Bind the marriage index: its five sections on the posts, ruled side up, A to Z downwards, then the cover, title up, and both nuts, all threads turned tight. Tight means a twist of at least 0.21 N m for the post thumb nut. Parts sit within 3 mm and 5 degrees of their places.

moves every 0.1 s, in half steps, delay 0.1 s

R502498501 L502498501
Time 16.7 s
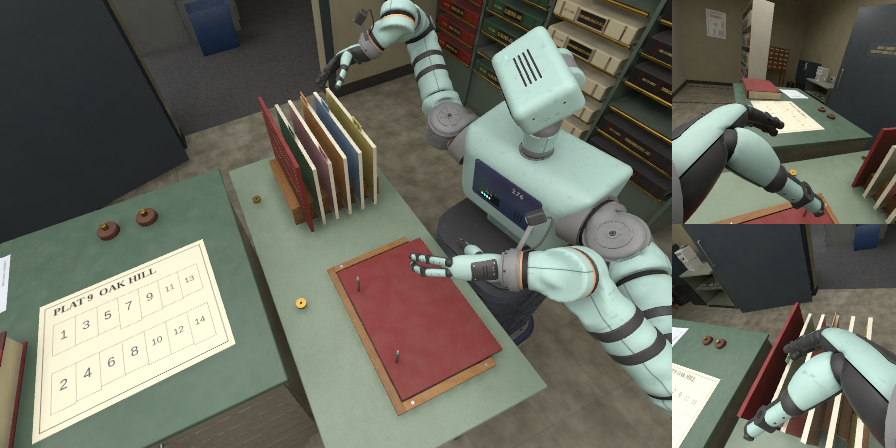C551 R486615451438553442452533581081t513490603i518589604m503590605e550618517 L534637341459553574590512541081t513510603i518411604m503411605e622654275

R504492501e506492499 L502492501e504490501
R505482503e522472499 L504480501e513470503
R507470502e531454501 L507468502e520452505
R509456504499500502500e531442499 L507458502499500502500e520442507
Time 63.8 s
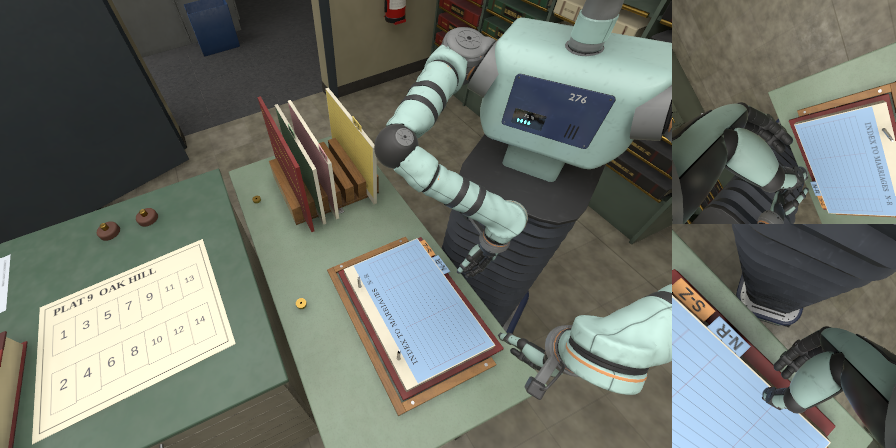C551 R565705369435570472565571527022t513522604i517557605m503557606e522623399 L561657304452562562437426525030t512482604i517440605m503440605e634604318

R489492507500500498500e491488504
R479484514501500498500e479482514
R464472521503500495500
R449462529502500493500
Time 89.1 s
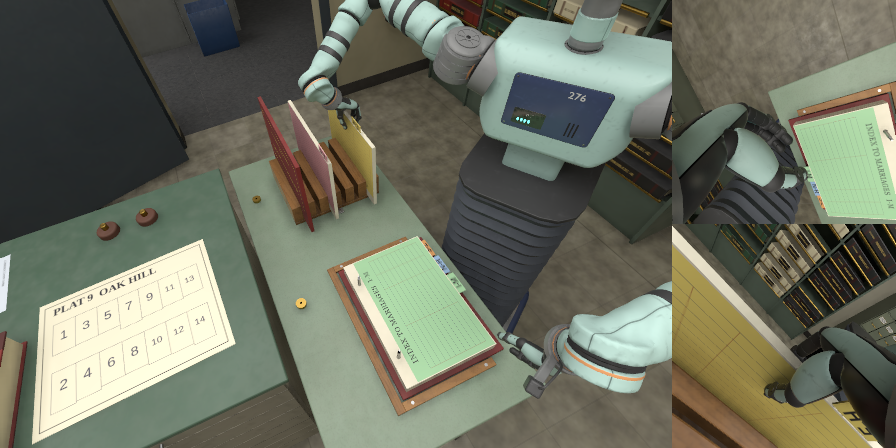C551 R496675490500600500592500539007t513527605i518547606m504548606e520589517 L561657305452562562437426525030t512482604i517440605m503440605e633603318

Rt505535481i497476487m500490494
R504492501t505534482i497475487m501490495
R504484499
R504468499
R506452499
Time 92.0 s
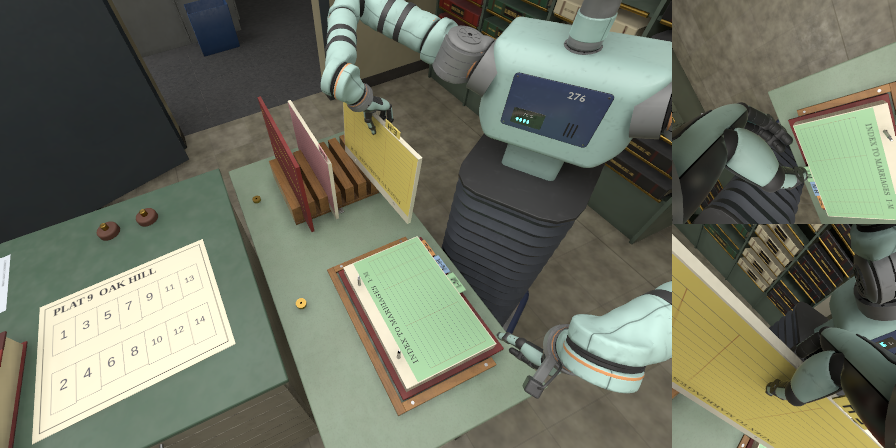C551 R516646442500600501592500539005t512529605i519546606m504548605e505587499 L560657305452562562437426525030t512482604i517440605m503440605e633603318

R544492405e461490402
R544492405
R544490405
R538492404497500503500
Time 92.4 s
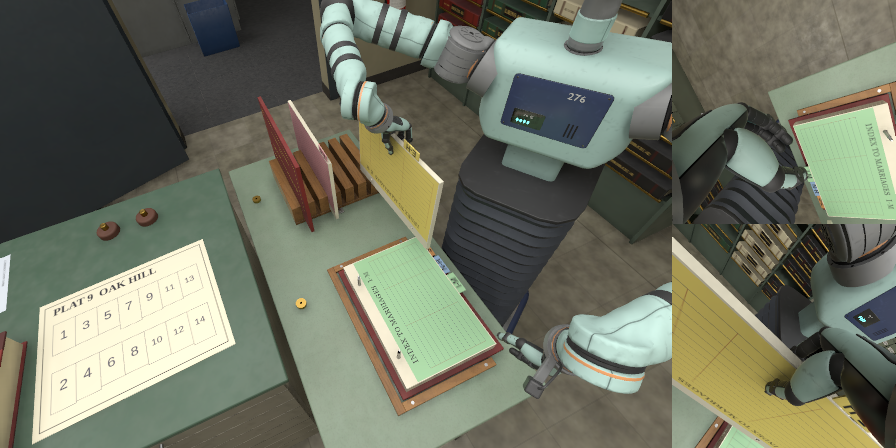C551 R525646420500600501592500539005t513529605i519546606m505548605e496586477 L561657305452562562437426525030t512482604i517440605m503440605e634603318

R528494406495500505500
R512496408492502508500
R496500410489502513500
R482502412488500519500e511494421
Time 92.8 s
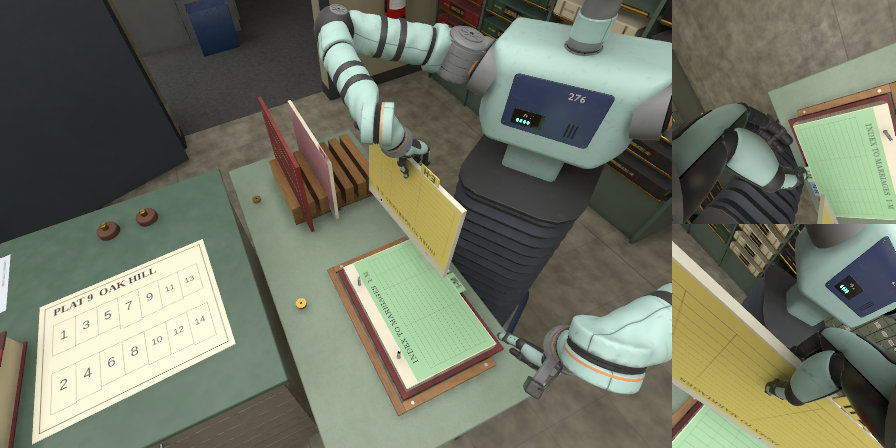C551 R531646399496600499592504539005t513529605i519546606m505548605e494587456 L561657305452562562437426525030t512482604i517440605m503440605e634603318

R473502414489500521500e517488426
R469502415487500524500
R469504415487500524500
R469504415487500524500
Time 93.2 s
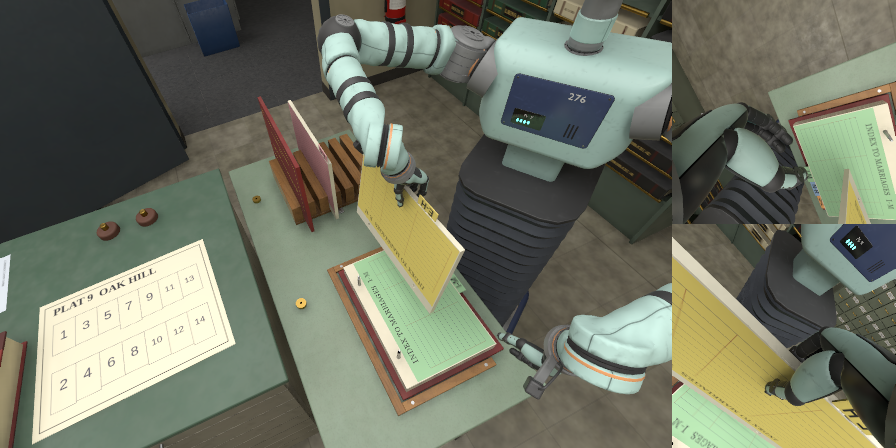C551 R524648379481598492590520538005t513529605i519546606m505548605e497585440 L561657305452562562437426525030t512482604i517440605m503440605e634603318

R469504415486500526500
R469504417488500526500
R471506423487500524500m499490496
R476516436488500519500
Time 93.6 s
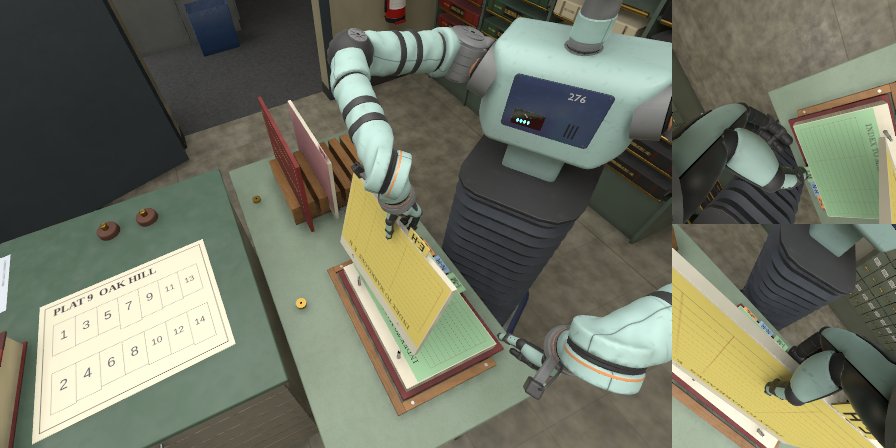C551 R517651360465593485585538536005t513529605i519546606m505547604e502586425 L561657305452562562437426525030t512482604i517440605m503440605e634603318

R482526453491500515500
R491536473493500512500
R500544490
R511546501496500507500
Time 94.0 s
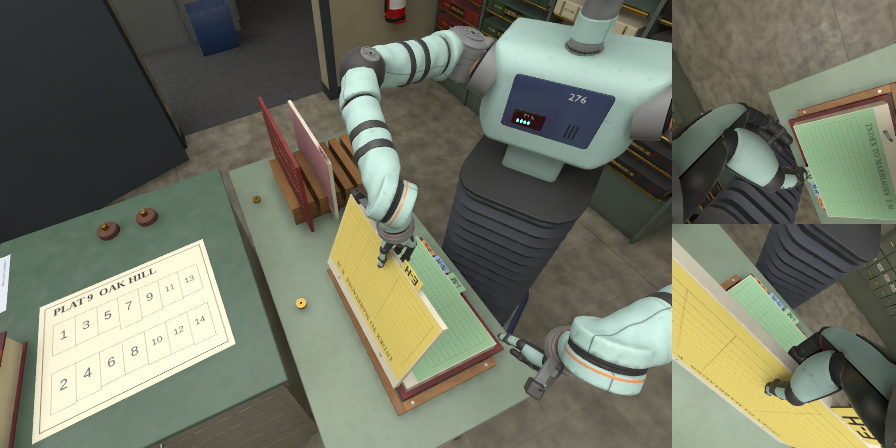C551 R512658348456587480581548534005t513529605i518546606m503547605e506591416 L561657304452562562437426525030t512482604i517440605m503440605e634603318

R521544509494500510500
R530536513495500512500
R537528518493500512500
R542526519493500514500
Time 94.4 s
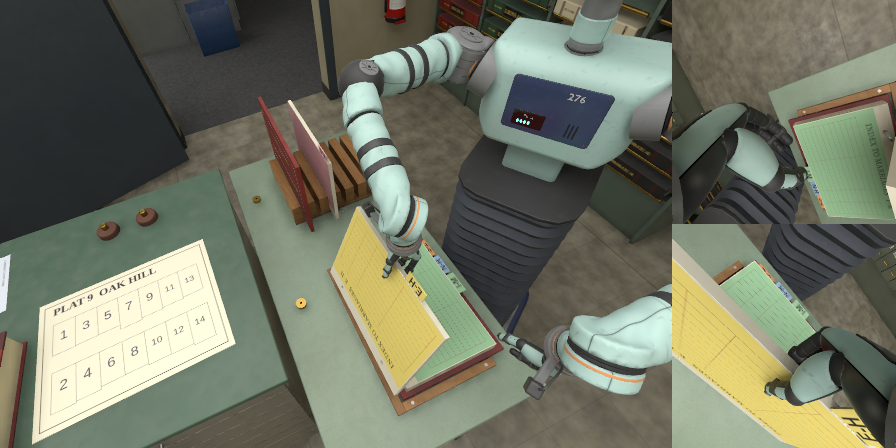C551 R516669349451584478578554532005t513529605i518546606m503547605e506595415 L561657304452562562437426525030t512482604i517440605m503440605e634603318

R544524520492500518500
R544524518491500523500
R542526519492500525500
R540528519488500528500
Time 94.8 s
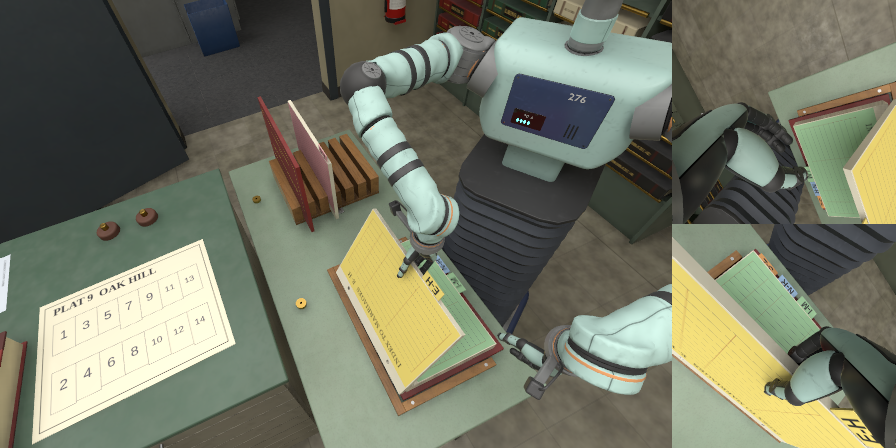C551 R524676352440575474570566528005t513529605i518546606m503547605e507596414 L561657305452562562437426525030t512482604i517440605m503440605e634603318

R540530519487500532500
R542530519486500534500
R539530517486500534500
R539530517486500534500
